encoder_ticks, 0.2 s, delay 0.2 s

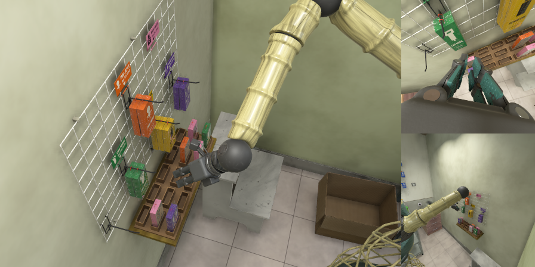R joints 119 27 50 107 64 61 -36, 845 -99 344, 62 -16 -77, -67 -62 -41, 14. Torso joints 781. Base. Camera 740 497 1301, 5 -62 -78, -100 -8 0
3397,2353,2616,3268,2773,2741,1637,14,781,0,0,2048

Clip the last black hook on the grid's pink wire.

3358,2172,2552,3205,2566,2805,1621,38,781,0,0,2048
